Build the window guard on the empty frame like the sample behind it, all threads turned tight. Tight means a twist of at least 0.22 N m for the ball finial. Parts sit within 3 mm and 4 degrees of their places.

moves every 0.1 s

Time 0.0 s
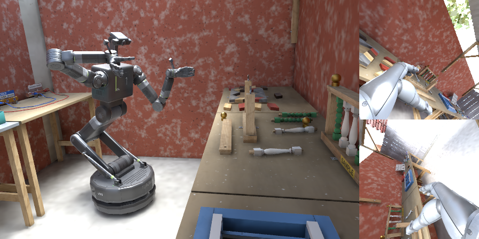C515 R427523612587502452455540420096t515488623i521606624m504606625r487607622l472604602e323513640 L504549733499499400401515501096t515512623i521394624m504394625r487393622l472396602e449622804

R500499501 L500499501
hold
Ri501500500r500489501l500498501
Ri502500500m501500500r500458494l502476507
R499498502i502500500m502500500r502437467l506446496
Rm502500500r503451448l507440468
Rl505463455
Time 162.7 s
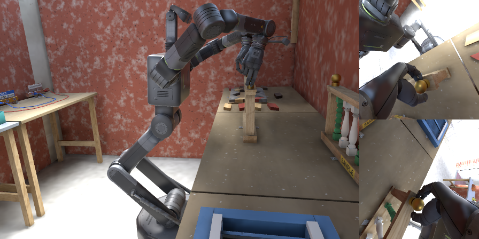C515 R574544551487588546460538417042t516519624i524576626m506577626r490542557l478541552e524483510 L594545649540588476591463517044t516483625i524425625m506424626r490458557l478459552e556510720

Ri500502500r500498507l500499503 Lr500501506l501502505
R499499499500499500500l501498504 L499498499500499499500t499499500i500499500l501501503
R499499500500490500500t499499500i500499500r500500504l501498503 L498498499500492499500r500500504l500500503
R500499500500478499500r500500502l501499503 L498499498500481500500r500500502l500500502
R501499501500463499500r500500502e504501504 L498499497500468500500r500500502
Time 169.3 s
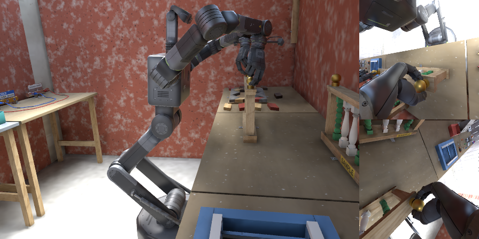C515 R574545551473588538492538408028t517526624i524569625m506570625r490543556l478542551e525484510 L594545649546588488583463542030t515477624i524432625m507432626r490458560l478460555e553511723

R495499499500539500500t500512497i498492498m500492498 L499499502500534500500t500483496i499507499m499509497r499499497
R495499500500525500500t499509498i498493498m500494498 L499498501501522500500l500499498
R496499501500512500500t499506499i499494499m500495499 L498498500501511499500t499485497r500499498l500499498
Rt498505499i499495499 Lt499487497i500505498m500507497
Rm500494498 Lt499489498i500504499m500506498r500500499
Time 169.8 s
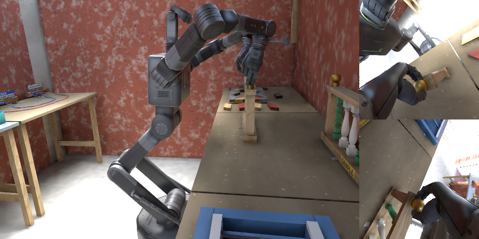C515 R574545550490588546455537418029t517525624i524569625m506570625r490543556l478542551e523483509 L595545649539588473592463510029t516476624i524432625m506432626r490457557l478458552e556511720

Rt498505499m500495498 Lt499491498i500502499m500505498
Rt498504499i499497499m500496499 Lt499493499m500504499
Rt499501500i500499500m500499500 Lt500497500i500501500m500501500
R498498501t500499500i500501500m500501500 Lt500500499i499500500m500499500
Rt500499500i500501500m500501500 Lt500501500i500499500
Rt500498500i500501500m500502500 Lt500501500i500498500m500498500
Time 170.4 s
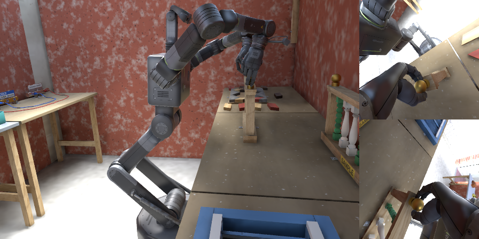C515 R574544551490588546456537418033t517524624i525571626m506571626r490543556l478542551e523483509 L594545649539588473592462511033t516479624i524431625m506431626r490457556l478458551e556511720

Rt500498500i500501500m500502500 Lt500501500i500497500m500497500
Rt500495500i499505500m500505500r500499501l500500501 Lt500504500i500495500m500494500r500500501l500500501
Rt499494500i499507500m500505500r500498503l501498503 Lt499506499i500494500m500493499r500500503l501502503
Ri499505500r500499503l500499503 Lt499504500r500501503l501503504
Rt498497500i500501500r500498506l500498505 Lt499501500i500497500r500502506l500501504
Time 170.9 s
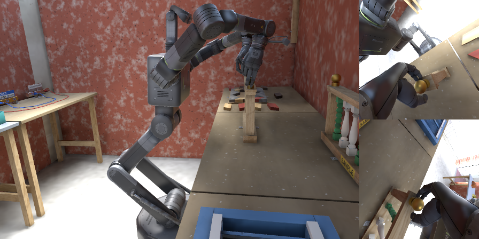C515 R574544551490588546456537418046t516517624i524578626m506577626r490542560l478540554e524483509 L594545649539588473592462511046t515485624i524424625m506423625r490458560l478460555e556511720

R499500499500499500500r500499505 L499499499500499500500l500500503
R499500500500495500500r500499505l500500503 L499499498500490501500t500499500r500499503l500500503
R499499500500491500500r500500502l501500502e501498503 L498499498500479502500r500500502
R499499500498486499500r500500502 L498499497501464504500r500500502
R500498501497481498500 L499498496501453507500r500501502l501500501e493493503
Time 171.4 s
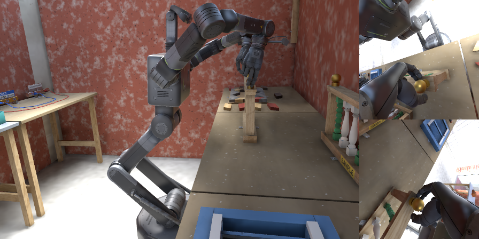C515 R574545551483589542469536412046t515517624i524577626m506578626r490540566l479539559e524483510 L594545649542590489584466543046t515484624i524423625m506423625r490459565l478460558e555511721

R499499502495476497500l500500501 L500498495500446511500e493493503
R499499502493473495500 L501497496498444514500e493495504
R499498502490471492500 L502498497494442516500l500501501e490500508
R498497503490470490500 L502498499491442515500
R496498502490471488500 L501498501488443512500
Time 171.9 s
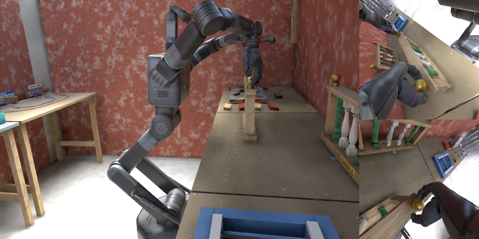C515 R574544551478596518518523404046t515517624i524577626m506578626r490540566l478539559e523480513 L595545648514598513515485598046t515484624i524423625m506423625r490460566l478461560e551509724

R496498502492470487500 L501498501487442509500e476509519
R496498501493471487500 L500498500488443506500
R497499500495472487500e482497486 L500498500490445503500
R498499499497475489500 L500499499493447501500
R498500498499478492500 L499499499497448500500e494490500
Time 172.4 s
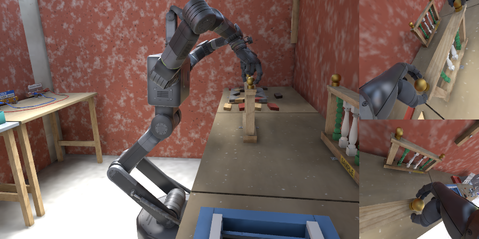C515 R573544551494600501564504423046t515517624i524577626m506578626r490540566l478539559e515478508 L595545649500600500428500569046t515484624i524423625m506423625r490460566l478461560e541513732

R498499499500480494500 L499499498499449500500
R498500499500481496500 L500498498500450499500
R499500499500484497500 L500499499500455499500e513471480
R500500499501489499500 L500498499500466500500
R500499499501493500500 L500499499500478500500
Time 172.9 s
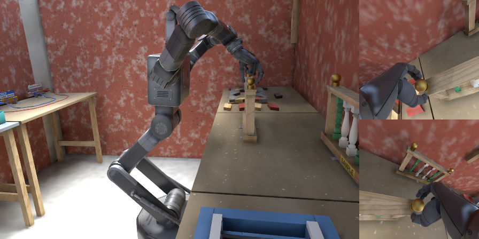C515 R573544551500600500583500444046t515517624i524577626m506578626r490540566l479539559e510482500 L595544648500600500400500503046t515484624i524423625m506423625r490460566l478461560e544501725

L500499500500489500500
hold
L499499500
hold
hold
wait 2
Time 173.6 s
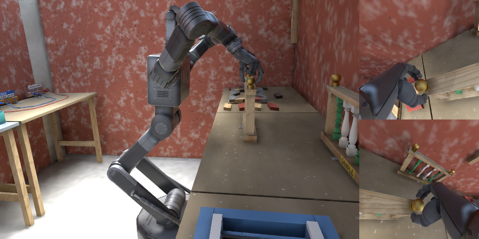C515 R573544551500600500584500445046t515517624i524577626m506578626r490540566l479539559e509482499 L595544648500600500400500497046t515484624i524423625m506423625r490460566l478461560e545499723

R500500499 L499500498
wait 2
R499499499
L500499500
Rt500502500i500497500m500498500 Lt500498500i500501500m500501500
Rt500507500i500491500m500492500 Lt500493500i500507500m500506500
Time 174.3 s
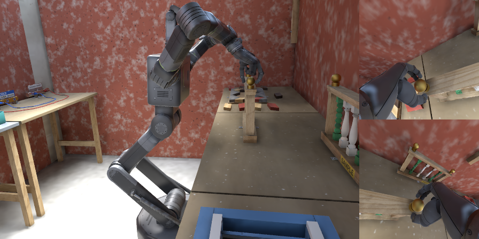C515 R573544551500600500583500445044t515518624i524576626m506576626r490540566l479539559e509483499 L595545648500600500400500497044t515483624i524424625m506423625r490460566l478461560e546499723

Rt500512500i500488500m500487500 Lt500488500i500511500m500511500
Ri500493500m500494500 Lt500489500i500510500m500511500
Rt500501500i500498499m500500499 Lt501492498i499502499m500502499l501499499
Rt501513496i499491497m500492496r500500499l500500499 Lt502474492i498510497m500509496r500500497l501499498
Rt503530489i498482494m499483493r500500497l500500497 Lt505459482i497518494m500517492l501500497
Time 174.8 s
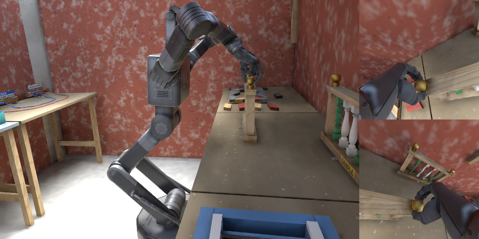C515 R573545551500600500583501445030t515525624i524569625m506570625r490540566l478539559e509483499 L595545648500600500400500497030t515475624i523431625m506430625r490460564l479461558e546499723

Rt505543480i496475491m499476490l501500497 Lt505458480i498521493m500519491r500500497l501500497
Rt505543480i496475491r500500497 L500498500500501500500t505456479i498524492m499522491r500500497
R499498500500506500500t505543479i496475491m499476490r500500497l501501498 L500498500500507500500r500500497l500500498
R499498500500514500500t505542480r500500497l501501498 L500498500500515500500t504457479r500500497l500500498
R500499500499524500500t504539482i496476492m500478491r500500497l500500498e511485523 L500498500500524500500t503459481i496521493m500520492r500500497l500500498
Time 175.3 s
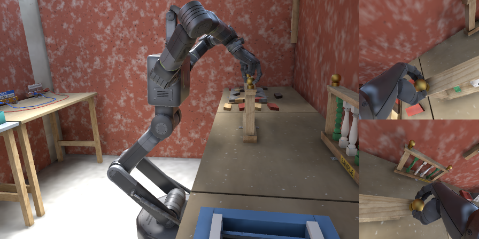C515 R573545551500600501576501435027t515526624i524568625m503568625r490540561l479540555e511481501 L595545648500600500401500510028t517474624i525432625m505432625r490460560l479461554e545501725

R500499500499530500500t504535485i497478493m502481492r500500497l500500498 L499498500500530500500t502461483i496520494m500518493l500499498
R500498500500532500500t503531488i498481494m502484494l500500498 L499498500500531500500t500463484i497519494m500516493r500499498l500499498
R500499500500529500500t503527490i497483495m501485494r500501498l500501498 L500498499500530499500t499466486i498519494m500515494r500499498l500499498e490514511
R500499499500526500500t503523493i497486496m500487495 L500498499500527499500t497467487i498519494m501514494
R500499499500525500500t504521494i497487497m500488496r499501498l500501499 L500498499500525500500t496468488i498517495m501513495r499499499l500499499
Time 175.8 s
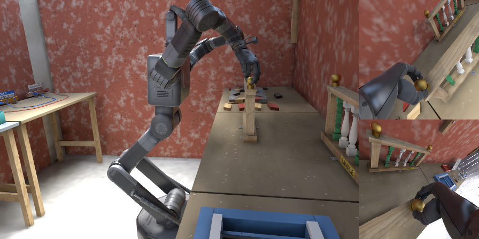C515 R574545551500600500534500406028t514525624i525567626m506569626r490541558l479541552e518476513 L595545649500600500418500557027t521474624i524431625m505433624r490459557l478459551e540510731

R500499499500523500500t504520495i498488497r499501499l500501499e509495519 L499498499500524500500t494469488
R499499499500522500500m500489496 L499497499500524500500
R499499500500523500500t504523493i497487496m500488495r500502499 L499497499499524499500t492469488r500498499
R500499500500523500500t505526491i497485495m500486494 L500497499499523499500
R500499500500520500500t505528490i497484495m500485494 L500497499500521500500
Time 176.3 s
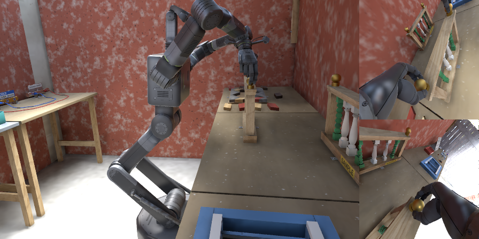C515 R574545551500600500495500400028t514525624i524567626m506569626r490543556l478542551e523475521 L595545649500600499446500584027t520474624i525431625m505432625r490457556l478459551e541514733

R500499499500516500500t505531488i497482494m500483493 L500497499500518500500
R500499499501510500500t506532488i497481494m500482493 L499497499500512500500
L499497499t492469488
R499498499500501499500t506531488
Rt506530489i496483494m500484493
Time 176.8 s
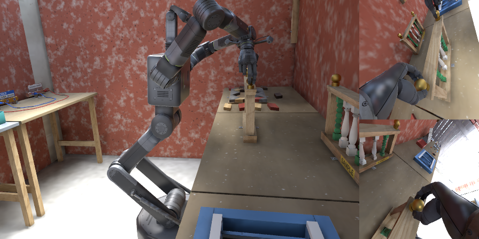C515 R574545551500600500482500402028t514526624i525567626m506569626r490543556l478542551e525475523 L595545649500600500457500590027t520474624i525431625m505433625r490457556l478459551e542514732

R500499500500500500500t506528490m500485494 Lt491470488
Rt505526491i497484495
Rm500486495
hold
Lt490469488
L499496499
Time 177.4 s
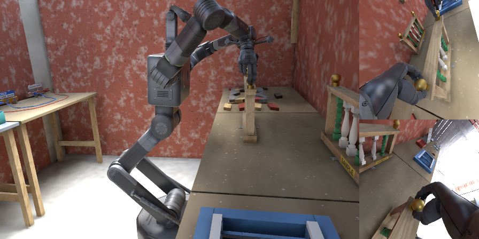C515 R574545551499600500482499402028t514526624i525567626m506569626r490543556l478542551e525475523 L595545649500600500457500590027t518474624i525431625m505432625r490457556l478459551e542514732

Rt505527491m500485494 L499495499
Lt494470488
Lt494470488i497516495m501512495
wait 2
R500498499501503499500 L499495499500505499500i498517495
R500498499501506499500 L499495499500508499500
R500499499500511500500 L499495499500513500500
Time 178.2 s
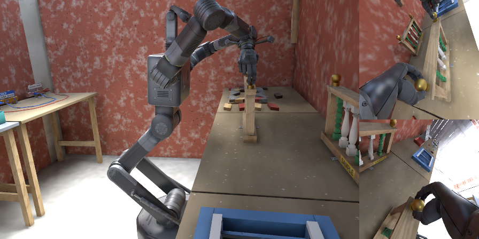C515 R574545551500600500476500403028t514525624i525567626m506569626r490543556l478542551e526475524 L595545649500600499463501593027t515474624i525431625m506432625r490457556l478459551e542515732

R500499499500514500500t507527491i497483495 L499495499501515500500e506494495
R500498499500515500500 L499495499501516500500
R500498499501514499500 L498495499500515500500
R500499499501511499500e501498508 L497496498500513500500t503475491
R500498499500507499500 L496496499500509500500t510483495i496519494m500510496
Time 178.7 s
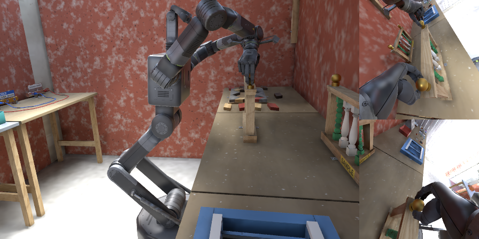C515 R574545551500600500456500410028t514526624i525567626m506569626r490543556l478542551e527475526 L597545649500600500484500599018t502466621i525431626m506435624r490457556l478459551e545513730

R500498499500504500500 L495496499t512485496i496518494m500508496
L495496499500503501500t512486497i497517495m500507497
Lt513487497
Lt514486497m500506497
Lt514486497
R500498499500501499500 Lt515486497
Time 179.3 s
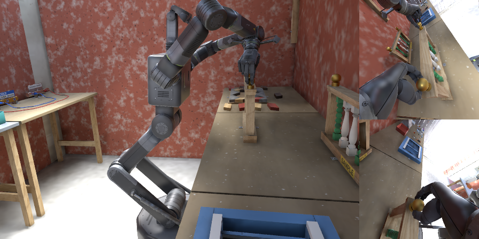C515 R574545551499600500452499412028t514526624i525567626m506569626r490543556l478542551e527475527 L597545648501600500489500599020t505468622i525430626m506435624r490457556l478459551e546513729

R500498499500505499500e500498504 Lt516486497m500505498
R500498499500509499500 Lt517486497
R500498499500513499500t507526491 Lt517486496i496517495
R500499499501514499500
R500498499501515499500 Lt519486496
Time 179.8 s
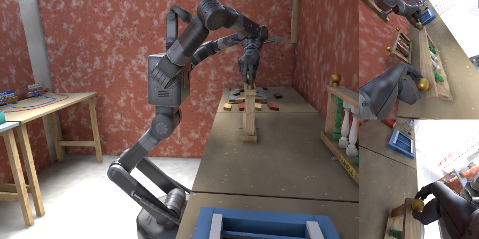C515 R574545550500600500437500422028t514526624i525567626m506569626r490543556l478542551e528475529 L597545648501600500489500599021t506469622i523430626m506435624r490457556l478459551e546513729

R500498499500513500500 Lt520485496
R500498499500509500500t508527491i496482494 Lt520483494i498518494m500506497
R500498499500506499500e501500504 L493497499500499501500
R500498499501503499500 Lt520481494i497519494
Lt520479493i497519494
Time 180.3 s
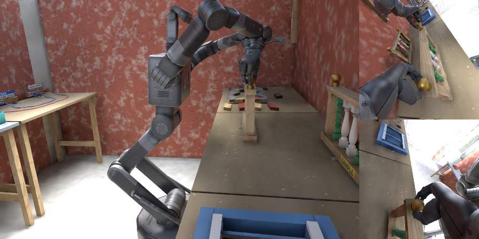C515 R574545550499600500428499431028t514526624i523568626m506570626r490543556l478542551e529475530 L597545648501600500489500599022t507470623i523430625m506436624r490457556l478459551e546513729

Rt508528490m500484494 Lt521477491i497520493m500507497
hold
Rt506522494i498486496m500487496 Lt510478492i499514496
Rt502508499i499495499m500496499
Rt500499500i500501500m500501500 Lt510479493
Rt500498500 Lt511481494
Rt500498500i500501500m500501500 Lm500507497
R498499499t500497500i499501500m500501500 Lt511482494m500506497
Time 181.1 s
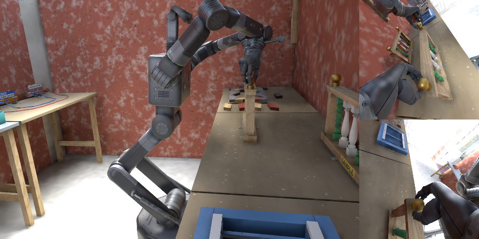C515 R574544551499600500427500431033t514524624i524571626m505573627r490543556l478542551e529475530 L597545648501600500488500599021t506469622i524430626m506436624r490457556l478459551e546513729

Rt500494500i499505499m501504499r500499501l500499501 Li498514496
Rt501492500i499508499m501507499r500500503l500500503
Rt501494500i500506499m501506498r500499504l500499503
Rt501497500i501502500m500501499r500497504l501498506 Lt512481494i498515496m500507497
R497499499500498500500m500498500r500498505l500499503
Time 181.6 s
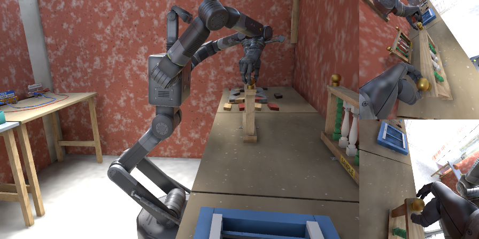C515 R575545551500600500428500431048t515516624i524578625m506579625r490540561l478540556e529475530 L597545649501600500488501599021t506469622i524430626m506436624r490457556l478459551e546513729

R497499499500490500500r500500504l500500503
R497499499500479500500r500501503l500500502
R497498499500466499500r500500502 L493497499
R497498499500456499500r500500502e488493489
R496498499500449499500l501500501
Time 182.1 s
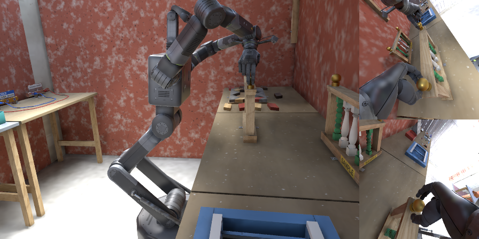C515 R574545550500600500473500404047t515516624i524578626m506578625r490541565l478540559e525473527 L597545649501600500488501599021t506469622i524430626m506436624r490457556l478459551e546513729

R496499499500446500500r500500501 Lt513481494
R496499499500444500500l501499501e479503467
R497499499500445500500e477507462
R497498499500450500500
R497498499500456500500
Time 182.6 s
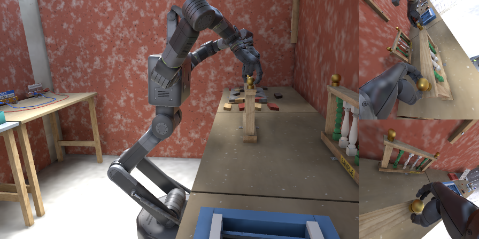C515 R574545551499600500555500416047t515516624i524578626m506578625r490540566l479539560e514475510 L597545649501600500488501599021t506469622i524430626m506436624r490457556l478459551e546513729

R498498499500466499500e485514470
R497499498500477499500 Lt514481494i497515496
R498499499500489500500
hold
hold
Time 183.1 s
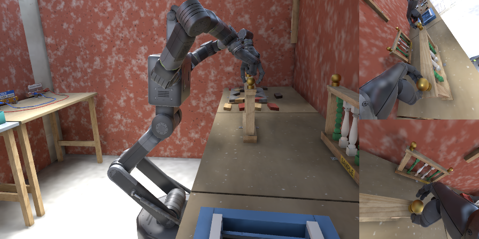C515 R574545550500600500581500441047t515516624i524578626m506578625r490540566l479539560e508480501 L597545649501600500488501599021t506469622i524430626m506436624r490457556l478459551e546513729

hold
hold
Lt515480493
R497498499
R495498499
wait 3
Rt500503500i500497500m500497500
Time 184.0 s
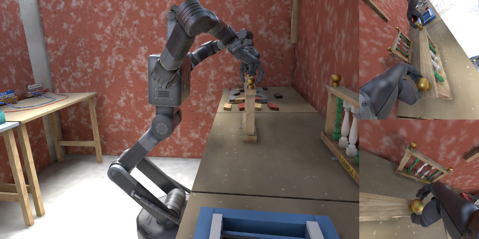C515 R573544550500600500581500441047t515516624i524578626m506578625r490540566l479539560e508480501 L597545649501600500488501599021t507469622i524429626m506436624r490457556l478459551e546513729

Rt500508500i500491500m500492500
Rt500512500i500488500m500488500
Rt500505500i500498500m500496500
Rt501512497i499495498m500496498r500500499l500500499
Rt503529490i498487495m500488494r500500497l500500498
Rt505543480i497478492m499480490l501500497
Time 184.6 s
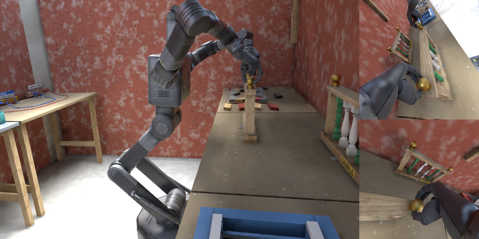C515 R573544550499600500581500441031t515524624i524569625m506570625r490540566l479539559e508480501 L597545649501600500489501599021t507469622i524429626m506435624r490457556l478459551e546513729

Rm499480491r500500497 Lt516480493i498516495
Rt505543480i497477492m500479491r500500497l501500497
R498497498501504499500r500500497
R498497498501508499500r500500497l500500498
R498497499500513500500t504542480i497478493m499479492r500500497l500500498
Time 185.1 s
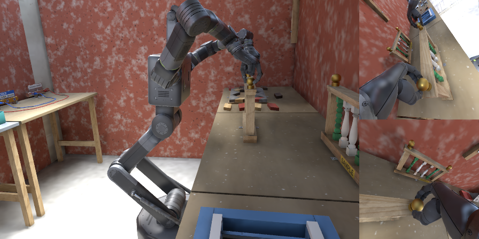C515 R573545550500600500578500437028t515525624i524568625m507569624r490540560l479539555e509479502 L597545649501600500489500599021t507469622i524430625m506436624r490457556l478459551e546513729

R498497499500517500500t505540481i497479493m498480492l500500498
R498497498500520500500t506539483i496481494m498481492r500501497l500501498e510489520 Lt516479493i497517495m500508497
R498497497500521500500t507536485i496482494m499482493
R498497497499520500500t508534487i496483495m500484494l500501499
R497498497499518500500t508532488i497484495r499501499l500501499
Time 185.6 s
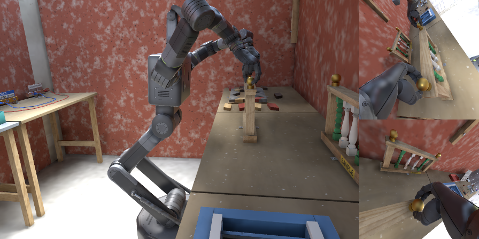C515 R573545551500600500554500416028t512525624i525568625m505569625r491541557l479540552e514475510 L597545649501600499489501599021t507469622i523429625m506435624r490457556l478459551e546513729

R497497497500515500500t508531488m500485494
R497497497500511500500t508530490i497485496m500486495r499501499l500501499
Rt509529490i497486496r500502499
hold
Rt510528490m500487495
R497498497
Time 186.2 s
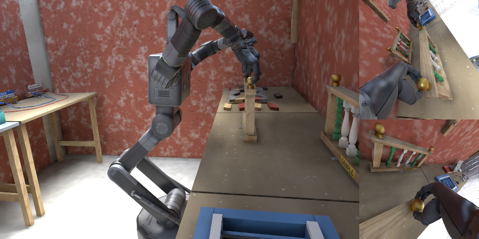C515 R573545551500600500542500409028t511525624i525567625m505568625r490543556l478541551e516474513 L597545649501600500489500599021t507469622i523429625m506436624r490457556l478459551e546513729

Rt510529490
Rt505515496i498493498m500493497 Lt509489497i499509498m500504498
Rt499500500i500500501m499500500 Lt500501500i500501500m500501500
Rt500499500i500501500m500501500 Li500499500m500499500
Rt500499500i500502500m500502500 Lt501501500i500498500m500498500
R498498499500501500500t500499499i500502499m500503500 Lt502501500i500498500
Ri500502499m500503500 L497501500t502501500i500497500m500499499
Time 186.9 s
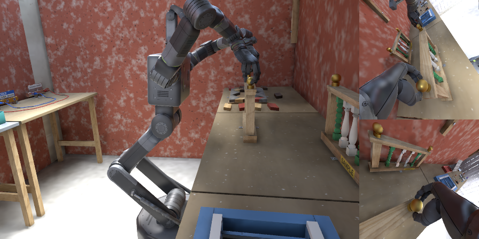C515 R573544550500600500541500409034t511521624i526571625m505570625r490543556l478541551e516474513 L596543648501600499489501599029t504473622i523427626m506431625r490457556l478459551e546513729

Rt501493500i499508500m500508500r500498504l500500502 Lt506510501i500492500m501493500r500502504l500500502
Rt502489500i499513500m501513500l500499503 Lt510518501i500488500m501485500r500501503l500501503
Rt503485501i499516500m501517500r500498507l501498506 Lt510522501i500484500m501480501r500502507l501502506
Rt502488501i499511500r500500504l500499504 Lt505514501m500486501r500500504
Rm500505500r500500504l500500502 Li500495499m500494500r500500504l500500503
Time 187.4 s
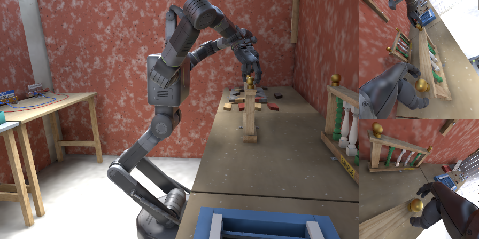C515 R573544550500600500540500409064t514508624i525586625m506587625r490541562l479540555e516474514 L595544649500600500488500599066t515493624i523411626m507413625r490459562l478460556e546513729

Rt501498500l500500502 Lt500501500i500501499r500500502l500500502
Rr500500502 Lr500500502
Rr500500502
Rl501500501 Lr500501501l501500501
Rr500499501l501500501 Lr500501501
L499498499
Rl500500501
R499493499 L499492499
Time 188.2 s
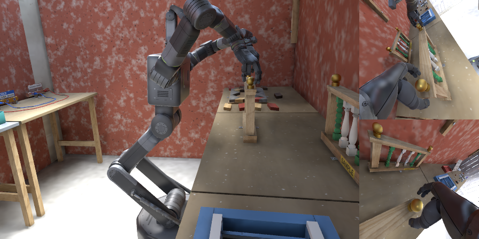C515 R573544550500600500540500409070t515504624i524589625m506589625r490540566l479539559e516474514 L595544649500600500488500599071t515496624i523411625m507410625r490460566l479461559e546513729

R499484499 L499482499
R496476499 L496473499500499499500
R492473500e485491501 L491471500499497496500
R484474501 L481475502498493493500
R474479504 L470480504496489489500
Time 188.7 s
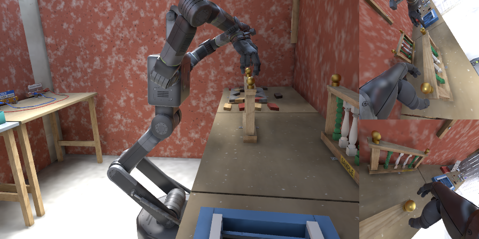C515 R571534551500600500540500409070t515504624i524589625m506589625r490540566l479539559e511471514 L593533649505600498484502599071t515496624i523411625m507410625r490460566l479461559e543512730

R464483506 L461484506495486485500
R460487507 L457486507495485484500
R463489505 L461489505495486485500
R470491504 L470492503496489489500
R481494502 L482495501498493493500
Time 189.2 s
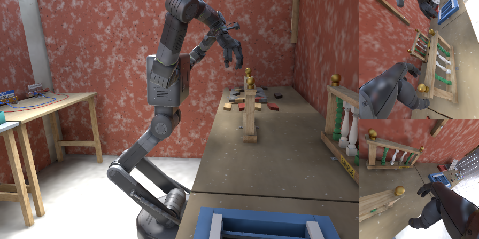C515 R554528555500600500541500409070t515504624i524589625m506589625r490540566l479539559e501467512 L576527653529596493465517592071t515496624i523411625m507410625r490460566l479461559e527524740

R492498500 L493498500
L500499499500499500500
hold
hold
R500499499
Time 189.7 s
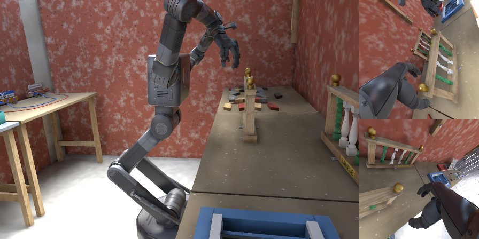C515 R551527555500600500540500409070t515504624i524589625m506589625r490540566l479539559e499467512 L573526653533594493461520590071t515496624i523411625m507410625r490460566l479461559e526525741

hold
L500500499
L501501498
L501501498
hold
hold
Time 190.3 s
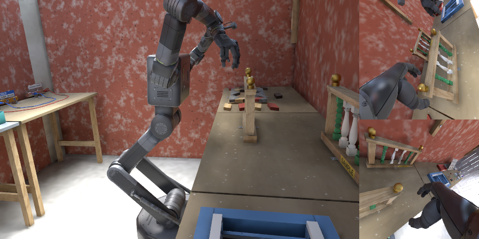C515 R551527555500600500540500409070t515504624i524589625m506589625r490540566l479539559e499467512 L573527653533594493461520590071t515496624i523411625m507410625r490460566l479461559e526525741

hold
hold
hold
hold
hold
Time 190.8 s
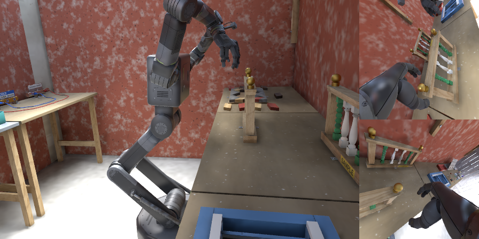C515 R551527555500600500540500409070t515504624i524589625m506589625r490540566l479539559e499467512 L573527653533594493461520590071t515496624i523411625m507410625r490460566l479461559e526525741

done
